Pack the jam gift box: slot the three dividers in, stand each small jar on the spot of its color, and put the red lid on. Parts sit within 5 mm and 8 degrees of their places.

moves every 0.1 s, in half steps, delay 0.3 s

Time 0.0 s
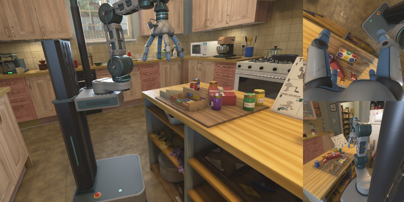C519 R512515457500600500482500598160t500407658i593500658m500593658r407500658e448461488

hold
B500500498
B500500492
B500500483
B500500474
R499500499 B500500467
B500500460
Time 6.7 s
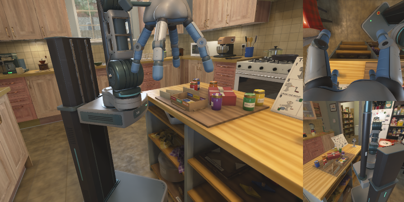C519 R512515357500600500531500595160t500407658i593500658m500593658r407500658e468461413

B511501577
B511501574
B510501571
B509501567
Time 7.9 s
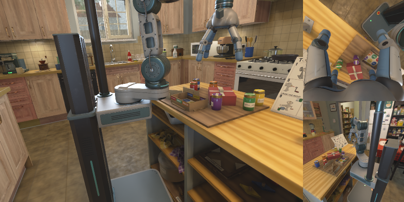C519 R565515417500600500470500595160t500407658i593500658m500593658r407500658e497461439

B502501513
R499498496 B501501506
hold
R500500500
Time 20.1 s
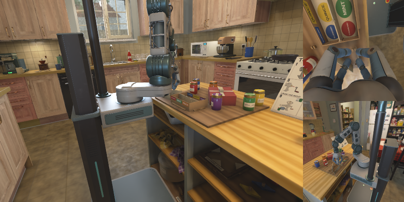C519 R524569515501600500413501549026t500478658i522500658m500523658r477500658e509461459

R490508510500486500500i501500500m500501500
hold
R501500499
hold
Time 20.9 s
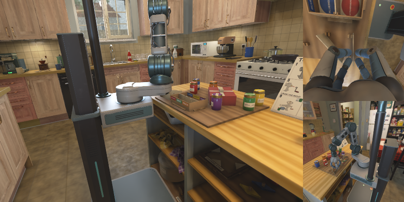C519 R516572525500600500403500526022t500480658i520500657m500521657r480500658e509462469

R501532499t500501500i499500500m500499500r501500500
R500528500
R501520501t500504500i497500501m500497501r504500501
R500512500t500505500
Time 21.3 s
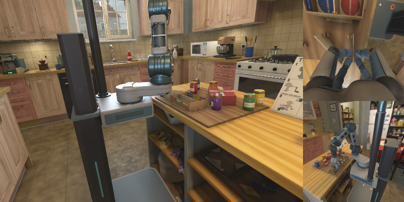C519 R516575525500600500403500526020t500481657i519500657m500520657r481500657e509462471

R500506500t500505500i495500500m500496500r505500500
R500504500t500505500i495500500m500495500r506500500
Rt500503500i499500500m500495500r506500500
Rt500501500i498500499m500499500r502500499
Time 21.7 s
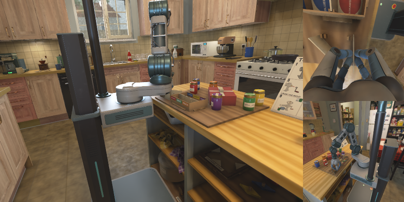C519 R516580525500600500404500526013t500485657i516500658m500517657r485500658e510463475

Rt500505497i491500495m500493496r508500495
R499504499t500510494i484500491m500486491r515500490
Rt500512493i481500489m500482489r519500488
hold
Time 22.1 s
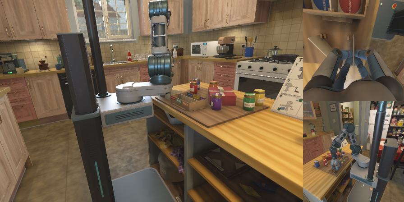C519 R516580525500600500404500526009t500487658i514500658m500515658r487500659e510463475

R500494500m500484491r517500490
R500480500
R501458499501514501500
R506436494503538500500
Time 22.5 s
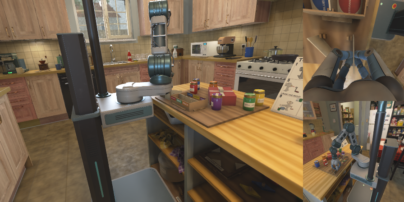C519 R516580525500600500404500526005t500489657i512500657m500513656r489500657e509463475

R512426486503554500500
R516428476501562499500
R525440465501564499500
R533452454501566499500
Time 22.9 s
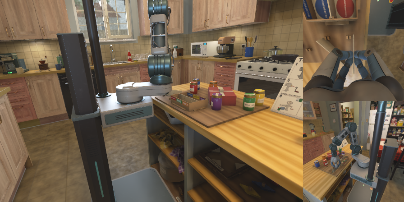C519 R517570524500600501410500543005t500489657i512500657m500513656r489500657e509462468

R542466443503564500500
R549480433503564500500
R555494425501562499500
R561506416500558500500
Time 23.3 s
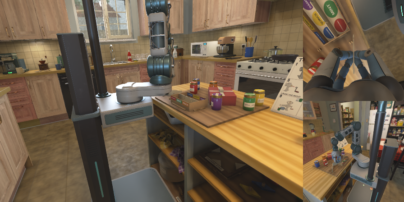C519 R522558516502600503439499579005t500489657i512500657m500513656r489500657e507460453

R567514411500552500500
R568518409501548499500
R563522412501548499500
R558522419501552499500e499498484
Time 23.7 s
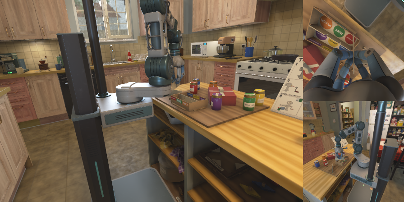C519 R535558500503600503478498598005t500489657i512500657m500513656r489500657e503461441

R548522434501552499500
R531518457501548499500
R516514479501534499500
hold
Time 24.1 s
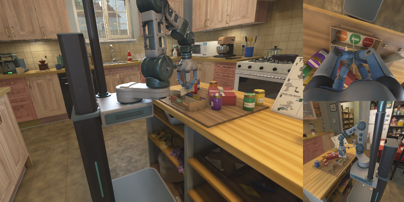C519 R548562482504600503515496599005t500489657i512500657m500513656r489500657e501460436

hold
R499498501499500499500
R500500503
hold
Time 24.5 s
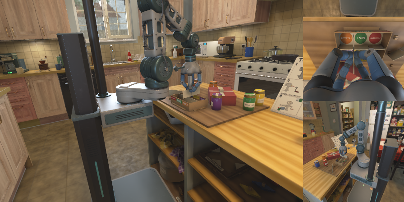C519 R551565478505600503534495594005t500489657i512500657m500513656r489500657e502460436

hold
R500504500
R499508499500502500500
R499514499
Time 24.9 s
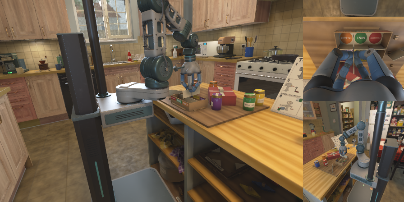C519 R551565478506600503534496594005t500489657i512500657m500513656r489500657e502460436

R500516500
R497514500
R496510499
R496512499
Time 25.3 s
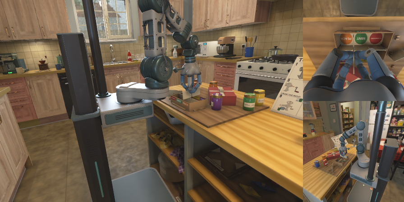C519 R551567478506600503535496594005t500489657i512500657m500513656r489500657e503460437

R500518500500500503500e517502503
R504522501497500508500
R507524502496500513500
R504524504
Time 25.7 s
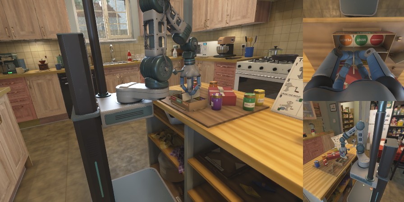C519 R551569478506600502535496594005t500489657i512500657m500513656r489500657e504460438

R501522501t500508496i487499493m501488493r513499493
R499514499t500503499i496500498m500496498r504500498
Rt500499500i501500500m500501500r499500500
Rt500497500i503500500m500503500r497500500
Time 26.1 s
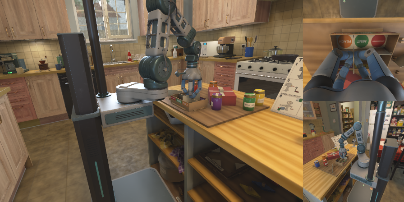C519 R552574478499600500535500594005t500489657i512500657m500513656r489500657e510462442

R500502500t500495500i505500500m500505500r495500500
Rt500488500i512500500m500512500r487500500
Rt500487500i513500500m500513500r486500500
Rt500493500i507500500m500506500r492500500
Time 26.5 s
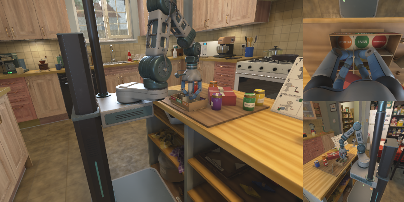C519 R551575478500600500535500594010t500486657i514500657m500515657r487500657e511462443

R500496500t500495500i505500500m500505500r494500500
R500486500499510501500t500491500i509500500m500509500r491500500
R500474500499524501500
R501470501500546500500
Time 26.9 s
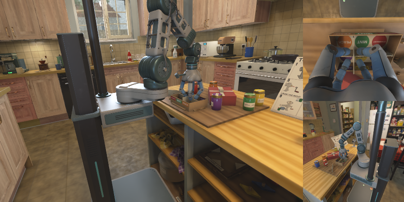C519 R551576478500600500535500594033t500474657i526500657m500526657r474500657e511462443

R501472501499566499500
R500484500500576500500
R500494500500576500500
R500500500500560500500
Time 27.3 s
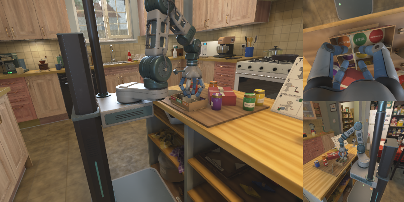C519 R552570478500600500557500582050t500466657i534500657m500534657r466500657e509461441

R500506500500540500500
R500512500500520500500
R500516500
R500518500
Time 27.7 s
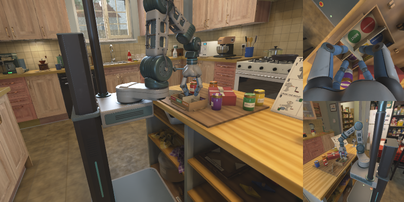C519 R552569478500600500588500547050t500465657i534500657m500535657r466500657e508461441

R499522499t500502500i497500499m500498500r504500499
R499524499t500505499i491500498m500492498r509500497
R500520500t500508497i486500495m500487496r514500495
Rt500506498i490500497r509500497
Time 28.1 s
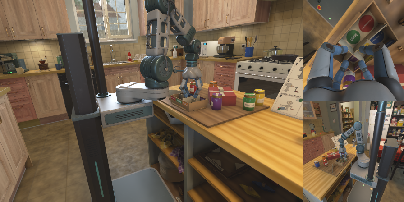C519 R552572478500600500591500542050t500466657i534500657m500535657r466500657e509461442

R501508499t500501500i498500499m500497499r502500499
Rt500497502i504500502m500503502r495500502
Rt500495503i506500503m500506503r493500503
Rt500494503i507500503m500507503r493500503
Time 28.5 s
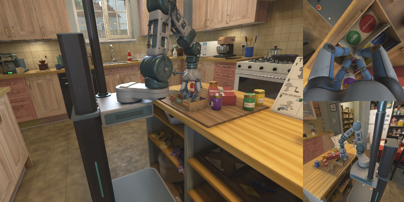C519 R551575478499600500591501542030t500474654i523500653m500523653r477500653e511461444

R500500500i507500503m500507503r493500503
R497490500t500494502i507500502m500507502
R496478507r495500501
R494466520500504500500t500497501i505500501m500505501r495500501
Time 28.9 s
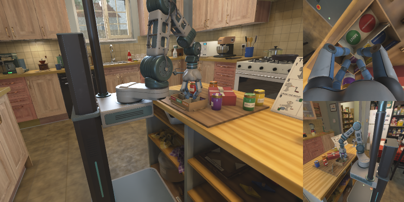C519 R552575478500600500591500542035t500472655i526500655m500527655r473500655e511461444

R486466544500506500500t500510501i490500501m500490501r510500501
R479474570500508500500m500490501r511500501
R471486589500506500500t500511500i489500500m500489500r511500500
R470496598500506500500t500507497i490500496m500490496r510500496
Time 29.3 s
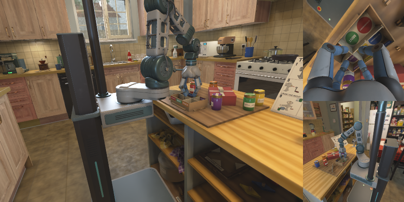C519 R551570481500600500592500540047t500467657i533500657m500533657r467500657e508461442

R468502600t500502500i498500500m500497500r502500500
R468506600500504500500e521508560
R468508600500504500500t500499501
R468512597501504501500
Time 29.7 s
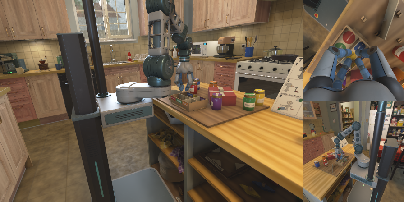C519 R544567499500600500593500536020t500480656i519500656m500519656r481500656e510461449

R470514596503504500500
R473514584501506499500
R478512563501506499500
R486514541
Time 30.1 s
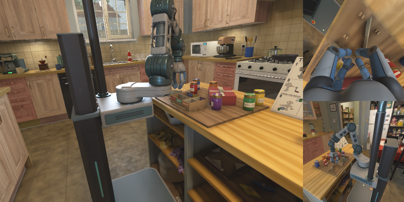C519 R537569520499600499594501533022t500480657i521500658m500521658r479500658e514463464

R494510520501502501500
R498504507
hold
hold
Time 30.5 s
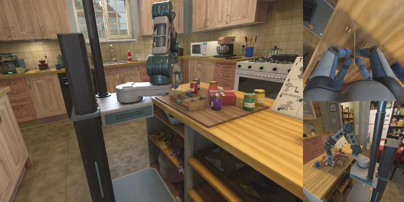C519 R533572532500600499595500530022t500480657i521500658m500521658r479500658e514465476

hold
R501506499
R500514500i498500499m500499499r502500499
R500526500t500504498i494500497m500494497r507500497
R500532500t500501500i499500500m500499500r501500500
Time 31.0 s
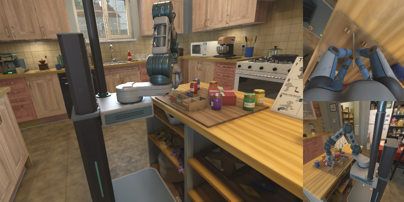C519 R533572533500600500596500529022t500480657i521500658m500521658r479500658e515465477

R500528500t500503499i494500498m500494498r506500498
R500520500t500502501i498500501m500498501r502500501
R500512500t500503501i497500501m500497501r503500501
R500506500t500503501i498500501m500498501r502500501
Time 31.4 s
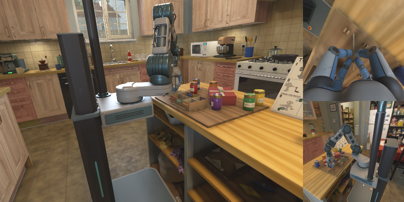C519 R533578533499600500596501529017t500481657i518500657m500518656r482500657e516466480

R500504500t500505501i496500501m500497501r504500501
Rt500505500i495500500m500496500r500500501
Rt500501499i499500499m500499499r501500499
R501504499t500505496i493500495m500493495r508500495
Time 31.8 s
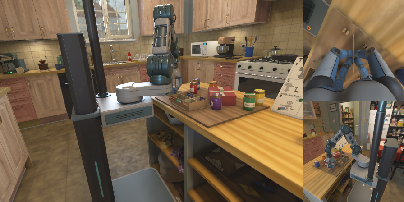C519 R533580533500600500596500529011t500485658i515500657m500514657r486500657e516467482

Rt500509494i486500492m500486492r516500491
Rt500512494i482500490m500483491r518500490
Rm500484491
R500494500500498500500i484500491
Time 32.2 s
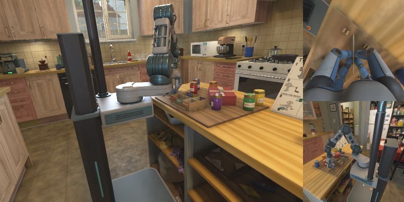C519 R533580533500600500596500530007t500487657i513500657m500513656r487500657e516467482

R500480500500494500500
R500458497500484497500
R502436490500474497500
R503430483500466497500
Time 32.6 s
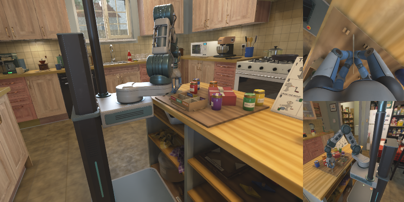C519 R533580533500600500595501531005t500488657i512500656m500512656r488500656e516467481

R506438475500462497500
R509456463500462497500
R512474452499462499500
R517486440497462497500
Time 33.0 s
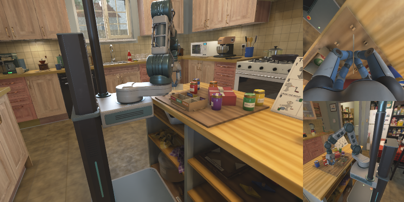C519 R534567530502600501587498549005t500488657i512500656m500512656r488500656e514464473

R520494428499462496500
R521500418500462497500
R523502411499462499500
R524502413499462499500
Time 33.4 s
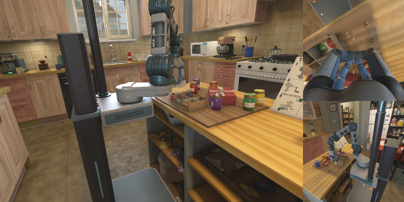C519 R537562519504600501570497571005t500488657i512500656m500512656r488500656e511462462

R521504416500464497500
R517508428500470497500
R512512452499478499500
R508512476499486499500
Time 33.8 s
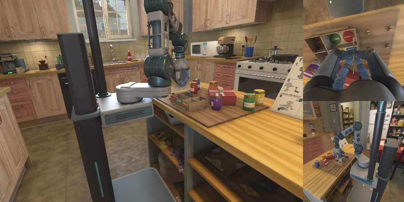C519 R542562501505600502548496588005t500488657i512500656m500512656r488500656e507461448

hold
hold
hold
hold
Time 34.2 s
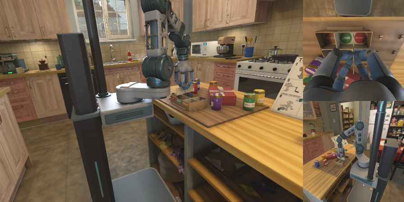C519 R545564492506600503534495594005t500488657i512500656m500512656r488500656e505460441

R500504500499500499500
R500510500
R500514500
R500516500
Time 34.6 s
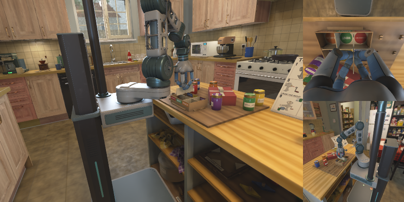C519 R545564492506600503534495594005t500488657i512500656m500512656r488500656e505460441

R499514499
R496510499
R497512500
R500518500499498501500
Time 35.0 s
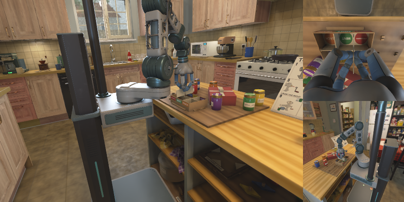C519 R545567492506600502534495594005t500488657i512500656m500512656r488500656e506460443

R504522501496498507500
R506522503496500513500
R506524503
R503524500499500504500t500507496i488501493m500488494r512501493
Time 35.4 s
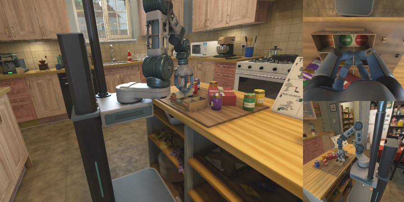C519 R544570492506600502534497594005t500488657i512500656m500512656r488500656e507461445

R500516500t500503499i496500498m500496498r504500498
R500508500t500499500i501500500m500501500r499500500
Rt500497500i503500500m500503500r497500500
Rt500495500i505500500m500505500r495500500
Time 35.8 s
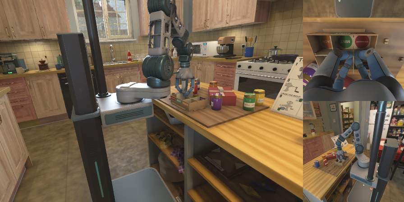C519 R545575492500600499534500594005t500488657i512500656m500512656r488500656e511461450

Rt500488500i512500500m500512500r489500500
Rt500488500i513500500m500513500r488500500
R500500500t500493501i507500501m500507501r493500501
Rt500499501m500502501
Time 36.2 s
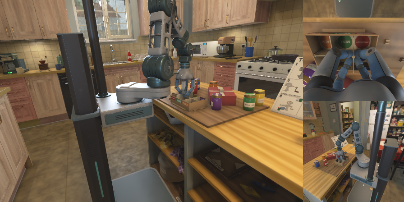C519 R545576492500600499534501594013t500484657i516500657m500516656r484500657e512462451

hold
Rt500501500i499500500m500499500
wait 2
R500486500500510500500t500490500i510500500m500510500r491500500
R500474500500524500500
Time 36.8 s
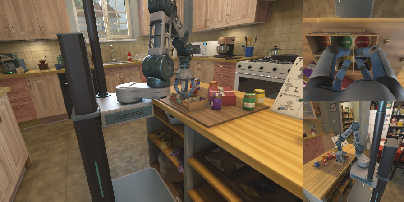C519 R545576492500600499534500594031t500475658i525500657m500525657r475500658e512462451

R500468500500546500500i508500500m500508500r492500500
R501474501500566500500
R501484501500578500500
R500494500500578500500
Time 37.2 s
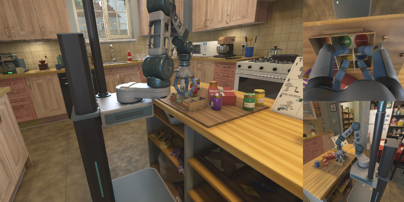C519 R545572492500600500545500589047t500467658i533500658m500533657r468500658e511461449

R500502500500562500500
R500506500500540500500
R500510500500518500500
R500514500500506500500e510504499
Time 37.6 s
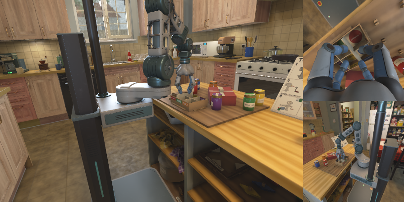C519 R545569492500600500585500553050t500466658i534500658m500534657r466500658e509461448

R499520499e513504502
R497524497e511504509
R500524500e508502511
R500518500t500499500e507502510
